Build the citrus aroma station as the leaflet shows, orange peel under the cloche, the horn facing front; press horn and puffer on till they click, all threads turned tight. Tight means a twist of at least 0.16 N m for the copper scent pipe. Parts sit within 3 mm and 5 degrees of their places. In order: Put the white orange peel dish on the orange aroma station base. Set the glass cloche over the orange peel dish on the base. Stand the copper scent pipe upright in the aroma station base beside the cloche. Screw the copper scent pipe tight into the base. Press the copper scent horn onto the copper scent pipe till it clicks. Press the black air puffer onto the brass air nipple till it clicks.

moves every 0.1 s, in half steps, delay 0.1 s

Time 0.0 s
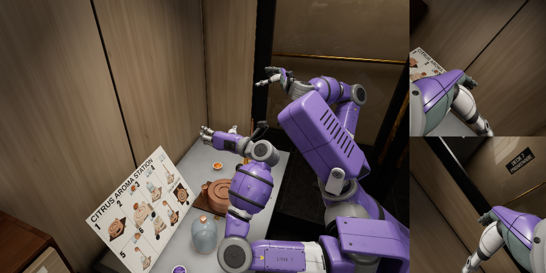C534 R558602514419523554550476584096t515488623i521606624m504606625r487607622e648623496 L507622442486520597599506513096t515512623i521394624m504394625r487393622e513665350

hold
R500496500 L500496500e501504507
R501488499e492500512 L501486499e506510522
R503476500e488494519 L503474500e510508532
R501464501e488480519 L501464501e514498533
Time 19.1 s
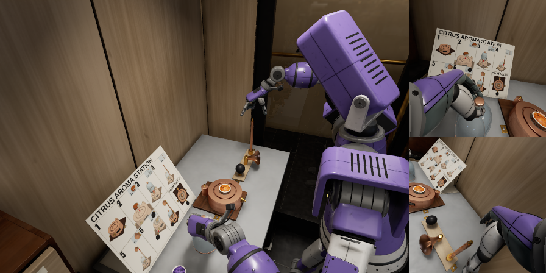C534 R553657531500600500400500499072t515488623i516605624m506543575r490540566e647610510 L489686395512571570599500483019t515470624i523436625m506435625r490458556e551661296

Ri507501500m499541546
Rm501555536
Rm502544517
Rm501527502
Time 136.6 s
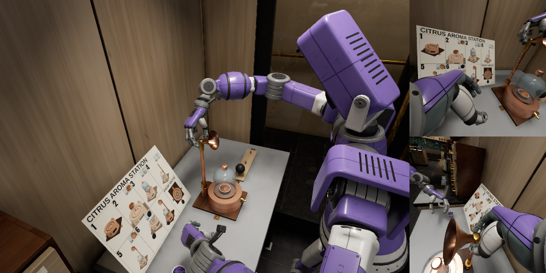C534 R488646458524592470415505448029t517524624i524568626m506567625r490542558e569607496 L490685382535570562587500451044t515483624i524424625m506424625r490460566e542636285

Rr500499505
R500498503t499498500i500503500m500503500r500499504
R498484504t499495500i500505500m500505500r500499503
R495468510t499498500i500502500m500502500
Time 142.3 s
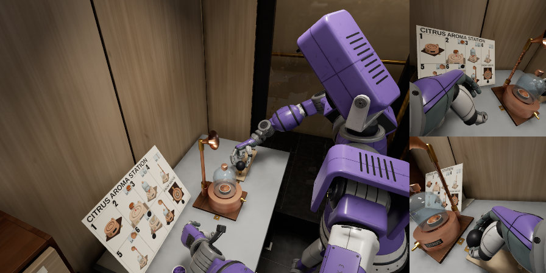C534 R534703489483572433403498523040t515520624i524574625m506575625r490542557e629634511 L490685382535570562587500451044t515483624i524424625m506424625r490460566e542636285

R512494460522484512500m500485496r500501499
R515502454525482515500
R515502451528480516500
R517504447529478517500
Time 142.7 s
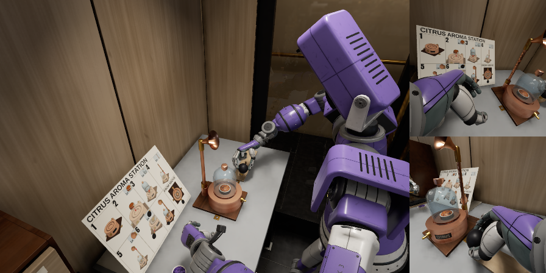C534 R536702481482581443402486511040t515520624i524574625m506575625r490543556e632632511 L490685382535570562587500451044t515483624i524424625m506424625r490460566e542636285

R515504448529480517500
R515504454526482514500
R512502460523484514500
R510502461519486512500e477470510
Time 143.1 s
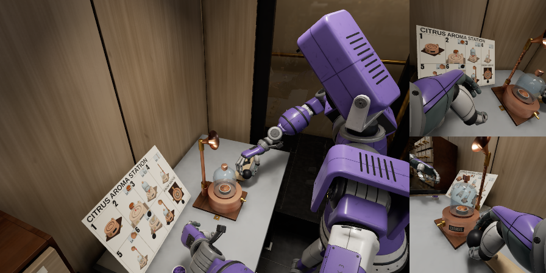C534 R539703471480588458404475494040t515520624i524574625m506575625r490543556e633630511 L490685382535570562587500451044t515483624i524424625m506424625r490460566e542636285

R509500465515488511500e464460514
R507500475515490508500e465462512
R511504476514490506500
R511504476515490505500
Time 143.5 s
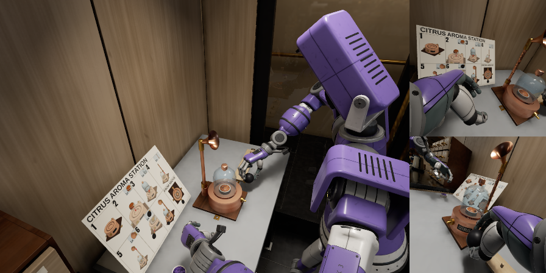C534 R541703466476591466406469484040t515520624i524574625m506575625r490543556e628624513 L490685382535570562587500451044t515483624i524424625m506424625r490460566e541636285

R514504465519486509500e479490503
R515504457526482514500e479498500
R518508451528480516500e483508499
R518506449530480516500e482512498
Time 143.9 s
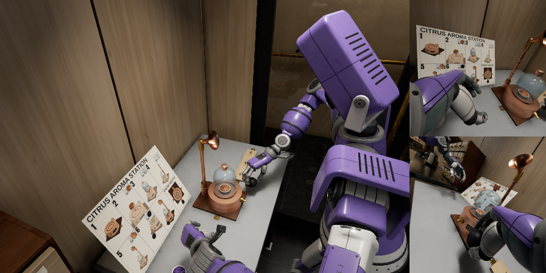C534 R544704458471593478412465468040t515520624i524574625m506575625r490543556e624622514 L490685382535570562587500451044t515483624i524424625m506424625r490460566e541636285

R520508447530480516500e482520498
R518504449529480517500e483524496
R518506449529480517500e485530495
R517506450530480518500e486534494
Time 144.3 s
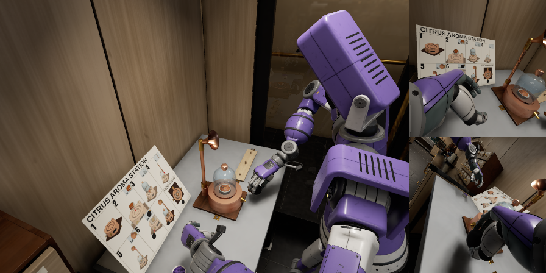C534 R547706448462592493422464449040t515520624i524574625m506575625r490543556e620625514 L490685382535570562587500451044t515483624i524424625m506424625r490460566e542636285

R518506449530478518500e483538491
R518506449529478517500e475536490
R517506450529480517500e474538489
R517508453529480517500e472540484
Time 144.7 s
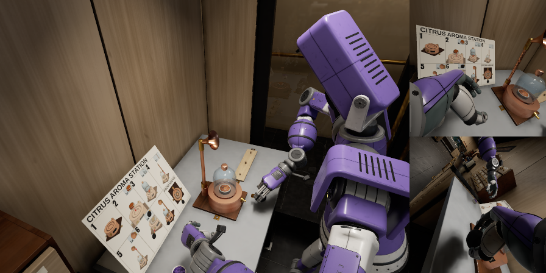C534 R550707438450587506436468431040t515520624i524574625m506575625r490543556e616632512 L490685382535570562587500451044t515483624i524424625m506424625r490460566e541636285

R513510458530480516500e472540484
R505510466530480516500e481538485
R491512481529480517500e482528486
R479512498525482515500
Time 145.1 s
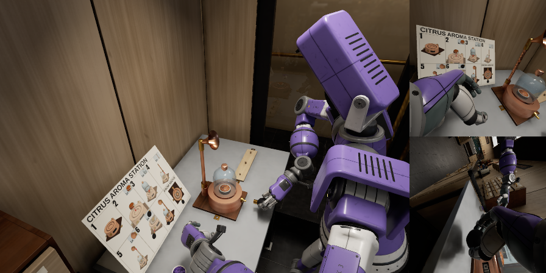C534 R552708430439578516450478416040t515520624i524574625m506575625r490543556e611641509 L490685382535570562587500451044t515483624i524424625m506424625r490460566e541636285

R477512507521486511500
R480510507515490508500
R488506505510494505500
hold
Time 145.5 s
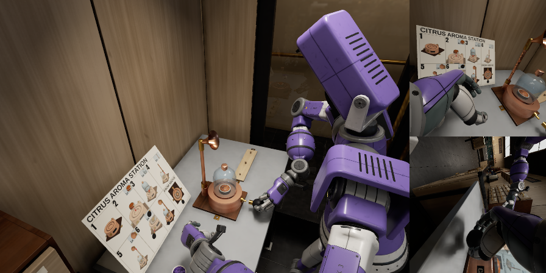C534 R547710432431570520459486410040t515520624i524574625m506575625r490543556e607642508 L490685382535570562587500451044t515483624i524424625m506424625r490460566e542636285

hold
R496500501500504500500
R489498502499506501500
R486498502
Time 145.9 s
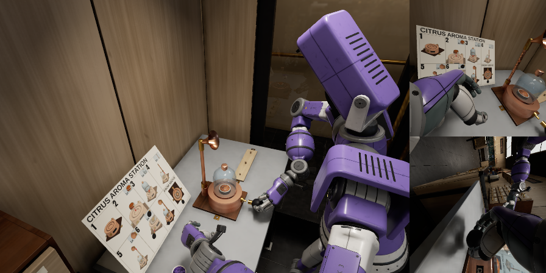C534 R546711432431569521459487410040t515520624i524574625m506575625r490543556e606642507 L490685382535570562587500451044t515483624i524424625m506424625r490460566e542636285

R486500505500502500500
R487500506
R488500505
R494500503
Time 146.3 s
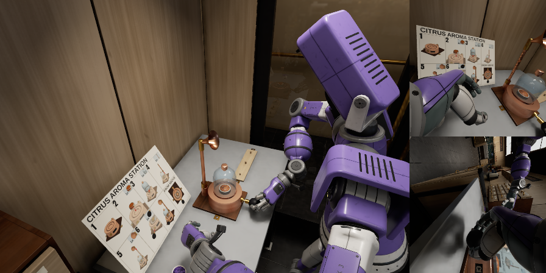C534 R543710433431569522458486410040t515520624i524574625m506575625r490543556e605642507 L490685382535570562587500451044t515483624i524424625m506424625r490460566e542636285

hold
hold
R493500504t503531491i497485497m500484495
R484500506
R478498509
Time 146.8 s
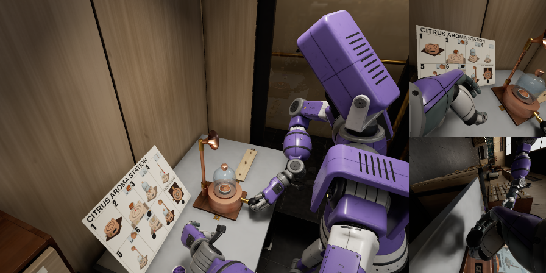C534 R543710433431569522457486411040t515520624i524574625m506575625r490543556e604642507 L490685382535570562587500451044t515483624i524424625m506424625r490460566e542636285

R480498510
R474500513501502501500
R468500515
R469500517
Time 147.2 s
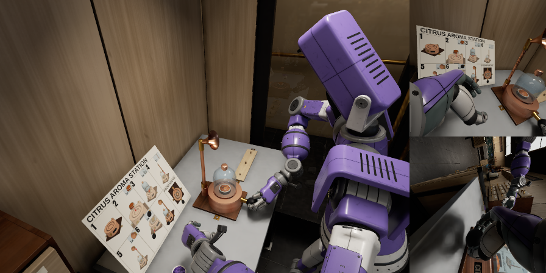C534 R541710434432570521458486410040t517519624i524574625m507574625r490543556e603641507 L491685382535570562587500451044t515483624i524424625m506424625r490460566e542636285

L496502501500500500500
hold
hold
R485502508
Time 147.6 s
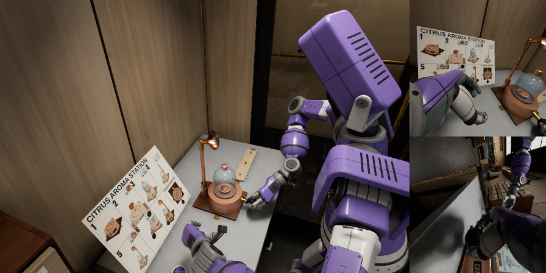C534 R540710434432570522458486410039t520519624i524574625m507572624r490543556e603640507 L491684382535570562587500450044t515483624i524424625m506424625r490460566e542636285

R496502504
R503502500
R509502498
R509502498t500530491i499485497m499486496
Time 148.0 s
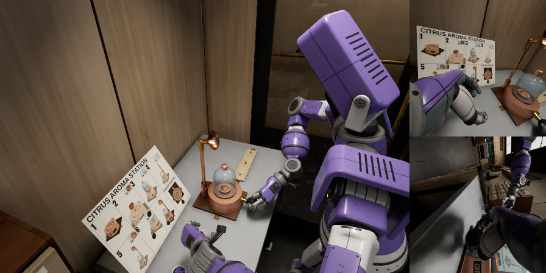C534 R540710434431569522457486411039t519519624i523574625m506573625r490543556e603641507 L490685382535570562587500451044t515483624i524424625m506424625r490460566e542636285

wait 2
R504502499t500515497i499492499m500492498
Rt500499500i499500500m501500500
R501502499t500499500i500501500m501501500
Rt500499500i500501500m501501500
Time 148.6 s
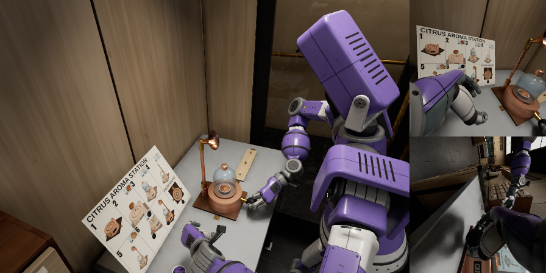C534 R541710434431569523457486411042t518518624i523576626m505574625r490543556e604641507 L490685382535570562587500451044t515483624i524424625m506424625r490460566e542636285

R500500500t500499500i500502500m500502500
Rt501498500i500503500m500502500
Rt499491500i500508500m500508500r500499504 L500500500
Rm500508500r500499505
Rt498495500i500504500r500499506
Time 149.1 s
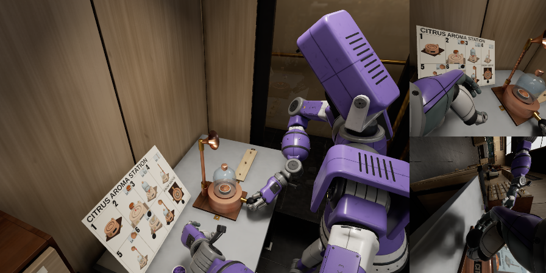C534 R541710434431569523457486411047t518516624i523579626m506577625r490543556e604641507 L490685382535570562587500451044t515483624i524424625m506424625r490460566e542636285

Rt498499500m500502500r500499505
R500498500t499498500i501502500m500502500r500499505
R504480499t499495500i501505500m500505500
R508458503r500499502
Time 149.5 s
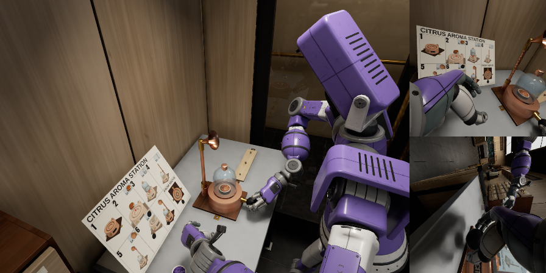C534 R541710434431569523457486411061t516509624i523585626m506585625r490541564e604641507 L490685382535570562587500451044t515483624i524424625m506424625r490460566e542636285

R512442525
R514438555
R514448584
R513460601
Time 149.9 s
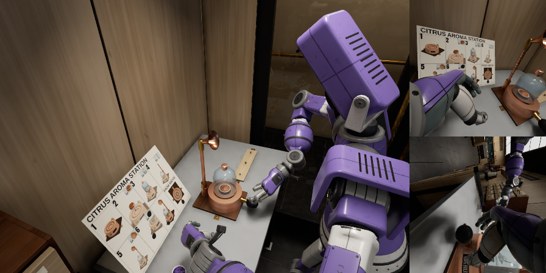C534 R543700439431569523457487411070t515504625i524589626m506589625r490540566e611633511 L490685382535570562587500451044t515483624i524424625m506424625r490460566e542636285

R512470605
R511472601
R509478578
R506484554
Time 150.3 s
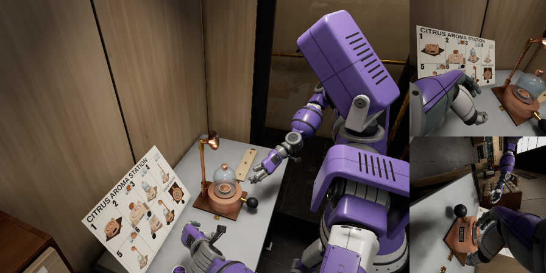C534 R545692460431569522457486411070t515504624i524589626m506589625r490540566e635620513 L490685382535570562587500451044t515483624i524424625m506424625r490460566e542636285

R503492530
R501498510
hold
hold
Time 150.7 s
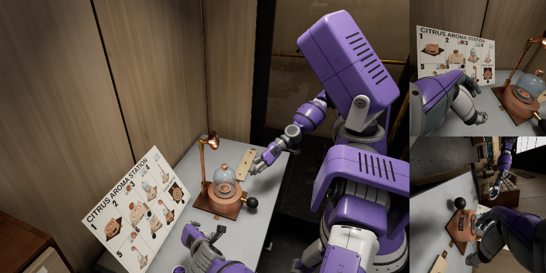C534 R546690468431569522457486411070t515504624i524589626m506589625r490540566e642618511 L490685382535570562587500451044t515483624i524424625m506424625r490460566e542636285

hold
hold
hold
hold
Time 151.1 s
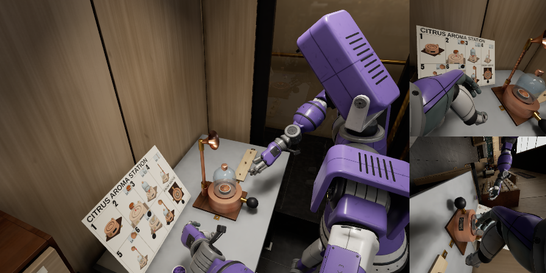C534 R546690468431569523457486411070t515504624i524589626m506589625r490540566e642618511 L490685382535570562587500451044t515483624i524424625m506424625r490460566e542636285

hold
hold
hold
hold
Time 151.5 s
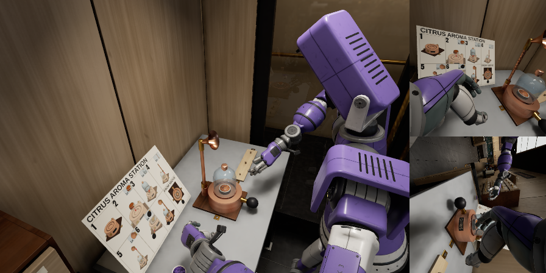C534 R546690468431569523457486411070t515504624i524589626m506589625r490540566e642618511 L490685382535570562587500451044t515483624i524424625m506424625r490460566e542636285

done
